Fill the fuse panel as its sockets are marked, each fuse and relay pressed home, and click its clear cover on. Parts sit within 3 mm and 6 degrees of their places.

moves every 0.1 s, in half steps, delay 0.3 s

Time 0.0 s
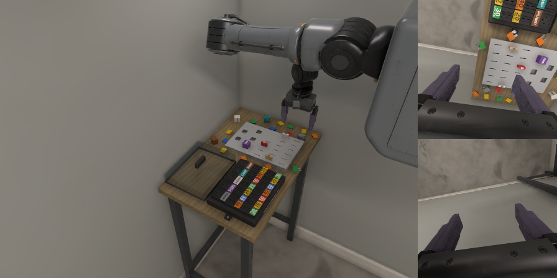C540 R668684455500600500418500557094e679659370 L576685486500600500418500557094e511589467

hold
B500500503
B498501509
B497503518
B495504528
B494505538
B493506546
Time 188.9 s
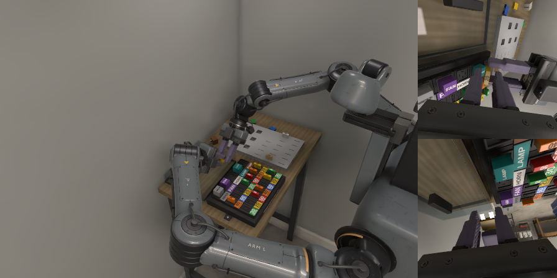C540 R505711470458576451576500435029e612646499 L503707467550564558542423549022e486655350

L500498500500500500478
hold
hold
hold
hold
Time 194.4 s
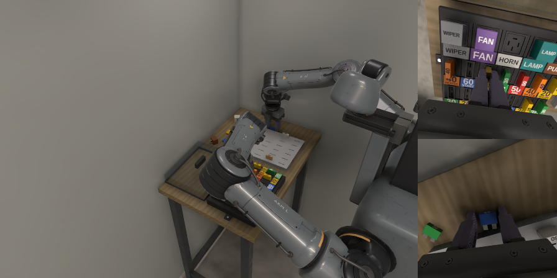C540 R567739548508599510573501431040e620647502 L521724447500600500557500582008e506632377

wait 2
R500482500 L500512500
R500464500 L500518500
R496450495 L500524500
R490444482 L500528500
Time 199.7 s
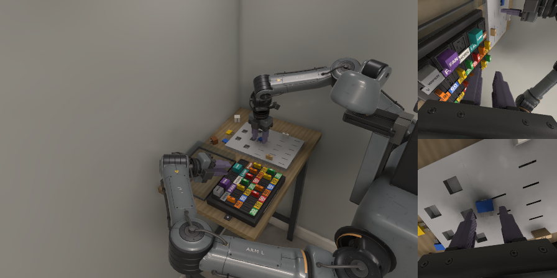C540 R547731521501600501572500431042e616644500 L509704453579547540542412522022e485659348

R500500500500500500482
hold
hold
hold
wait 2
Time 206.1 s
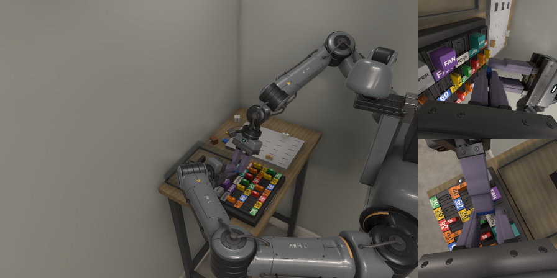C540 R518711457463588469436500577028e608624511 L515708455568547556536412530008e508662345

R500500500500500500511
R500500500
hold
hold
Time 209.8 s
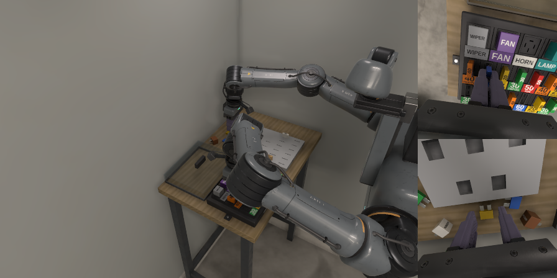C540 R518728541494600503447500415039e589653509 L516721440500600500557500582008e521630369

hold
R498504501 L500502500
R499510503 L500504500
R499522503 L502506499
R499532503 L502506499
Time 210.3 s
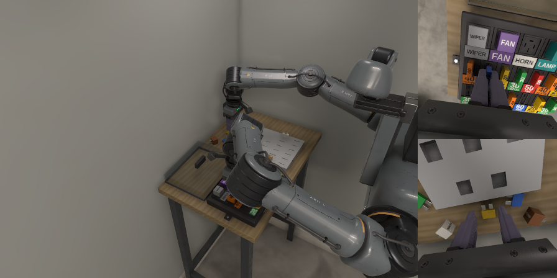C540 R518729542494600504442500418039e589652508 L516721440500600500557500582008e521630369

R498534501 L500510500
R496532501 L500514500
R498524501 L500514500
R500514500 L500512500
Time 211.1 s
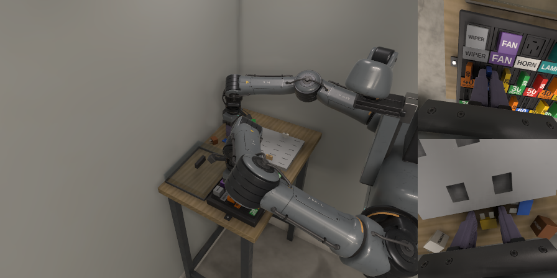C540 R517739543494600504442500418039e588658508 L516724440500600500557500582008e521632369

R500500500500500500485 L500512500e501498504
L500516500
L500524500
L502530499
L500524500
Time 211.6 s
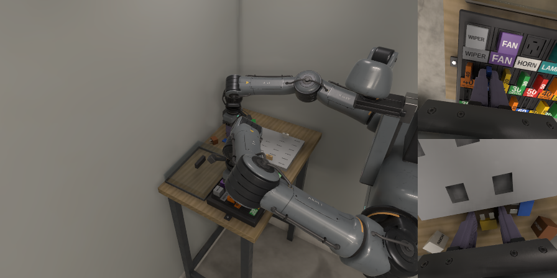C540 R517739543494600504442500418039e588658508 L516725440500600500557500582008e521631370

hold
L502518499
L502512499
L502504499
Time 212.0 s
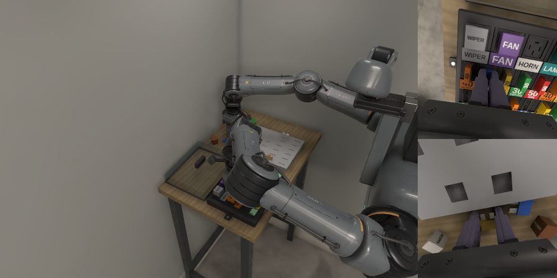C540 R517739543494600504442500418028e588658508 L516726440501600500557500582008e521632370

L500498500
L500496500
hold
hold
L500500500
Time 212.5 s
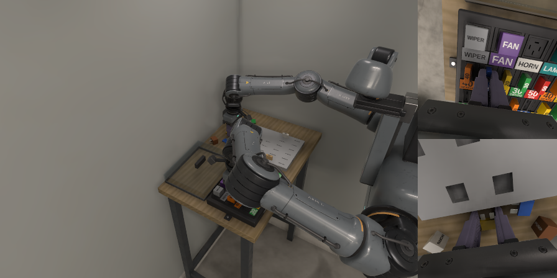C540 R517739543494600504442500418028e588658508 L516726440500600500557500582008e521632370

hold
hold
hold
L500500500500500500511
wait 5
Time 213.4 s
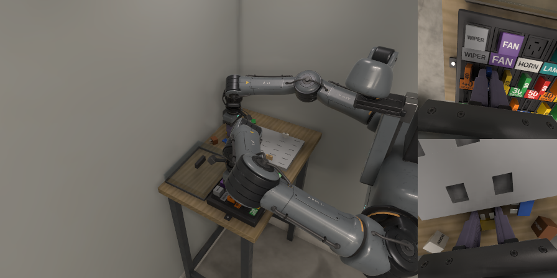C540 R517739543494600504442500418028e588658508 L516726440500600500557500582008e521632370

R500494500 L500496500
R500478500 L500486500
R499460498500498500500 L498472501502498499500
R497444492497494499500 L494460506510494499500
R493440473494480500500 L484454516524488496503
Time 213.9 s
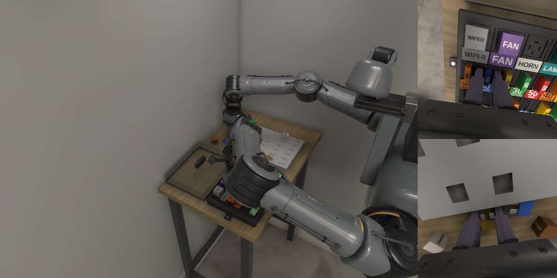C540 R517738543494600504442500418028e588658508 L516725440500600500557500582019e521631370

R486458439486456503500e504462492 L471456527544476492500
R482474409478432505500 L462462538558466485500
R479480385472414509500 L458460544566462478500
R475476373470404516500 L454456545570464475500
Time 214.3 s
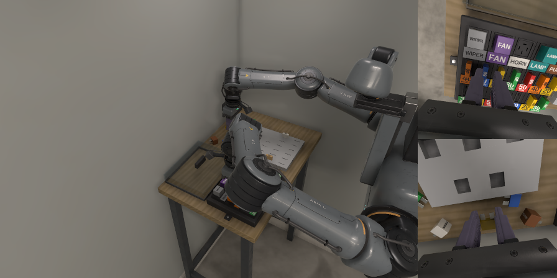C540 R517727540494600501449498414028e587652506 L514717442501600509553491585019e520629363

R474476370468402525500 L457458542565468474500e482576403
R474476370468404532500 L466466532553476476500
R475476369468406538500 L479478520532486483500
R474474370469410546500 L490490508516494492500
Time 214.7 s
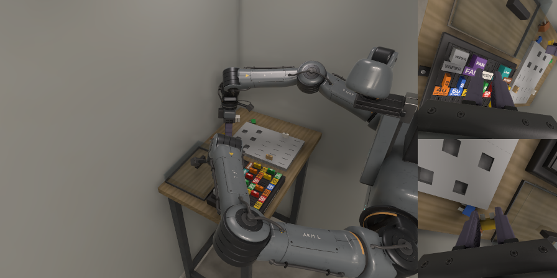C540 R512722517493597478509479403028e588646504 L505708452507583555525445580019e512643339

R472474372467414553500 L497496503
R476476384469424552500
R479480406475442546500 L500500500
R484484434482460535500
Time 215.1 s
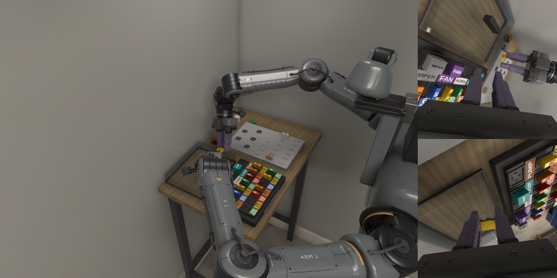C540 R506716488492587451576473441028e588644504 L500703456508565576508424564022e511652329

R492492465489480518500
R496498489496494508500
hold
R500500500500500500500
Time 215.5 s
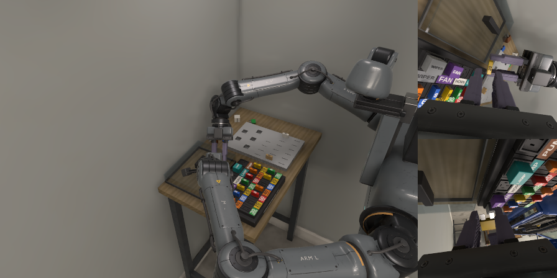C540 R502712467493573432599497486028e588648505 L500703456508564576508423564022e511653329

Re502492499
hold
hold
hold
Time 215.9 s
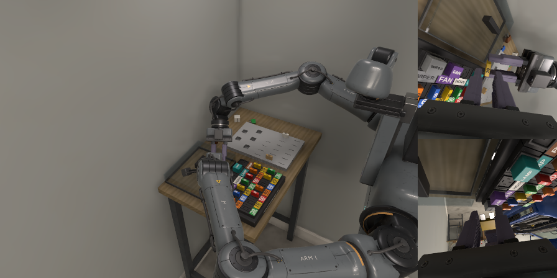C540 R501711465492572431599500489028e588648506 L500703456508564576508423564022e511653329

L502504506
L503510514
L502518525
L501524529
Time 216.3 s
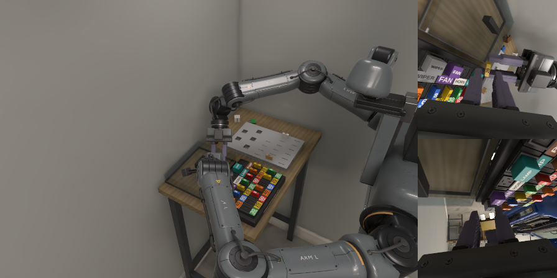C540 R501711465493572431599500489028e588647506 L500703456508564576508423564022e511653329

L502522525
L503514516
hold
L501502502
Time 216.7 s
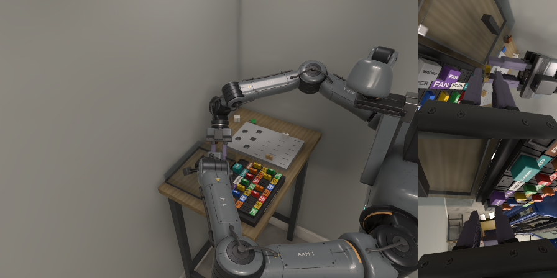C540 R501712465492572431599500489028e588647506 L500706460508564576508423564022e510654334

L498500501499500498478
hold
L500500500500500500500
hold
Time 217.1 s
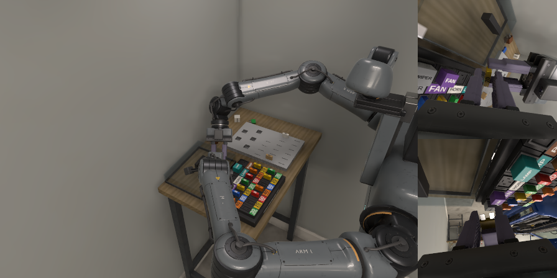C540 R501711465492572431599500489028e588647506 L501708463508564576508423564022e509655336

hold
hold
hold
hold
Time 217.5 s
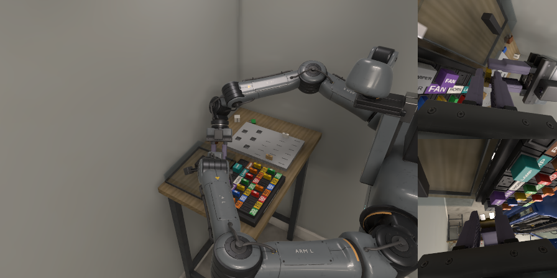C540 R501712465492572431599500489028e588647506 L501708463509564576507423564010e509655336

R500500500500500500511
hold
hold
hold
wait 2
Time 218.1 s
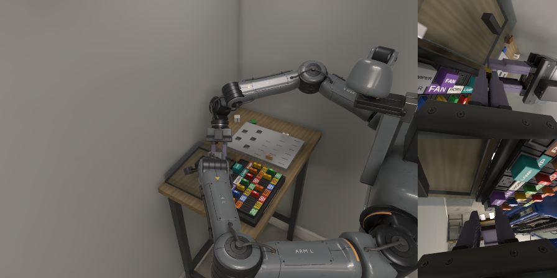C540 R501712465492572431599500489032e588647506 L501708463509564576507423564008e509655336

R499496504 L499496496
R501488510 L499490490
R500484525503504497500 L503486476497502503500
R500484544508510493500 L511484463489504506500
R495498567519524487500 L530494450473512513500
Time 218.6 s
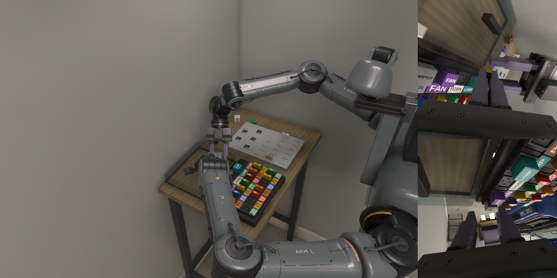C540 R501711466493572431599500489039e588647506 L501708462509564576507423564008e509655336

R487520595535542478500 L554514442453522522500e515426527
R484538617546558474500 L573528436439530526500e522410560
R482546630551570477500 L582532429429536528500
R482550637551578483500 L577534426429536521500
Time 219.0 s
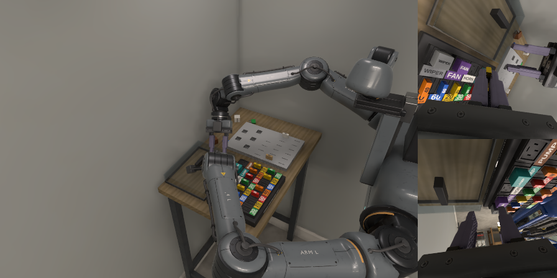C540 R501710478489580440597494475039e589643505 L506706453508575566517434573008e511650332

R480546637552580491500 L570530432434534516500
R482540622547574497500e472544480 L554530448449528511500
R487532599539560502500 L532534470470516506500
R492524566526540502500 L514534485485508501500
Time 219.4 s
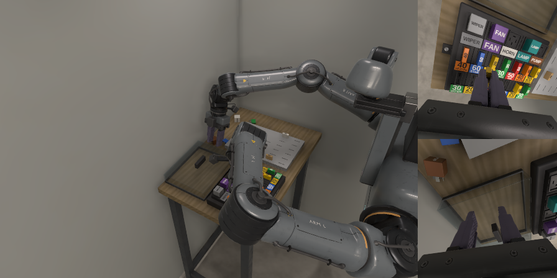C540 R497718503483596476574496432039e585643499 L520712440504597526544475586008e516632348

R496512533514520504500 L506526494
R497506511505508503500 L502514499
R499500504 L501506502
hold
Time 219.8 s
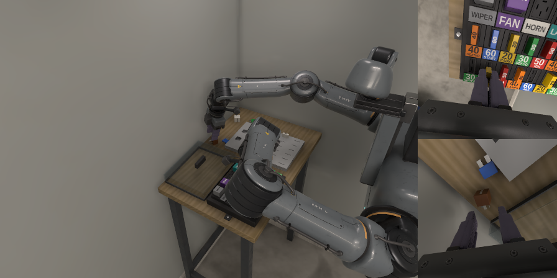C540 R494725525481597513536519409039e580651495 L528720432500600500557500582008e520628361

hold
hold
L501502502
L500504500
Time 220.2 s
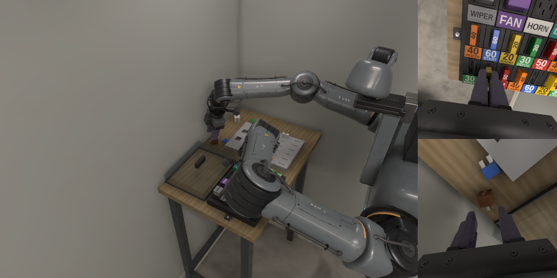C540 R494726526480597514534520408039e580651495 L528721432500600500557500582008e520629362

L500506500
L498506501
L499510503
R500500500500502500500 L500514500
L500512500
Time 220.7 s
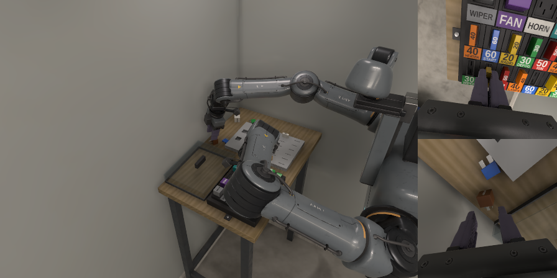C540 R494725526480597514534521408039e580651495 L528722432500600500557500582008e520629362

L502510499
L502510499e503498503
R500500500
hold
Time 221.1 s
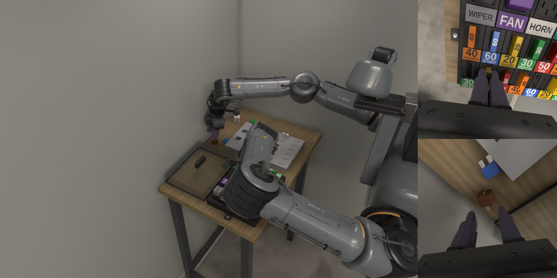C540 R494725526480597515533521408039e580651495 L528724432500600500557500582008e519630362

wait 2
R500500500500498500500 L502510499
R502502499500496500500 L502516499
R502504499500492500500 L502524499
R502504499499488503500 L502530499
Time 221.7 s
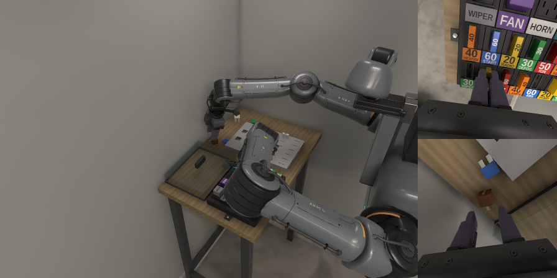C540 R494726526480597515533521408039e580651495 L528724432500600500557500582008e520630363

R502504499499488503500 L502524499
R503504501501490502500
R502502499500494500500 L502518499
L502512499
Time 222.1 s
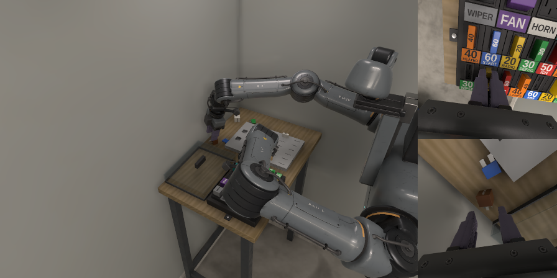C540 R494726526479597513538521410039e581651497 L528726432500600500557500582008e519631363

L502504499
L502498499
L502496499
hold
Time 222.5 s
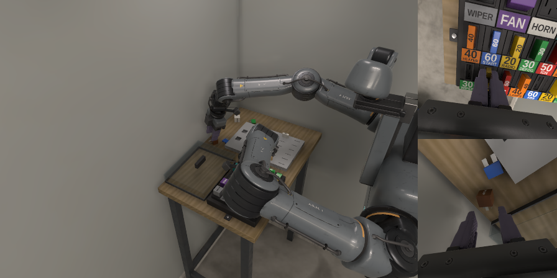C540 R494727526478597512542521412039e582651499 L528726432500600500557500582008e519631363

hold
R500502500 L500500500500500500500
hold
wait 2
L500500500500500500511
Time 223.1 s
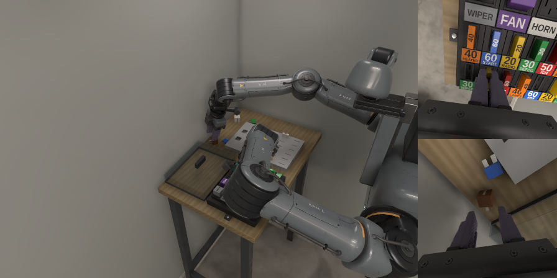C540 R494726526478597512542521412039e582651499 L528726432500600500557500582008e519631363

hold
hold
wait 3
L500496500
R498504501500506500500 L500486500
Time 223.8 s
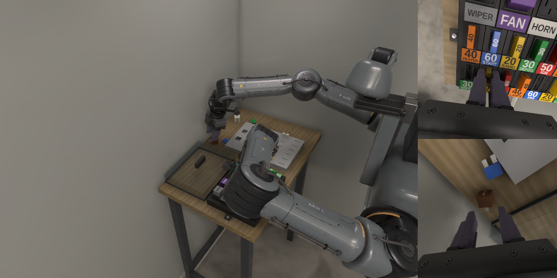C540 R494727526478597512542521412039e582651499 L528726432500600500557500582018e519631363

R496512501499514498500 L499472503501500497500
R494522502499516496500 L496462506506502492500
R493528504499514498500 L485460513516506480518
R493530504 L473464528532512464500
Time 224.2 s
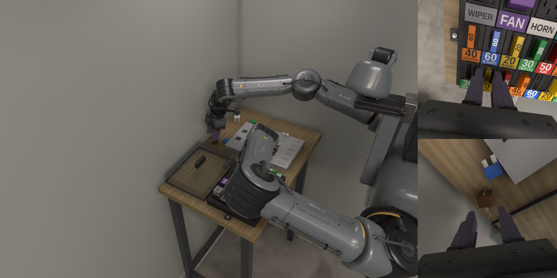C540 R494727526478597512540521411039e582651498 L528724432500600500557500582019e520630363

R493526504502502499500 L462470538546516453500
R495518504 L456470544554518446500
R498510501500500500484 L452466545560518444500
L450464546563516448500
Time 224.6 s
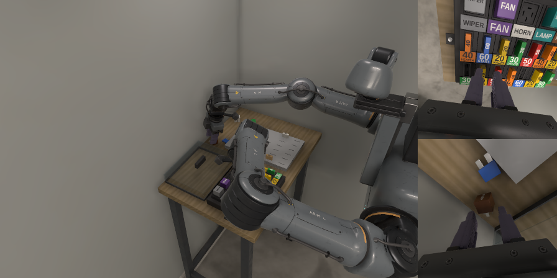C540 R493732527481597514532519407039e577657493 L526717435511599509559486580019e517632353

R501500502 L454466539556512454500
L465474527543508465500
L478484518528504478500
L491494509513502489500
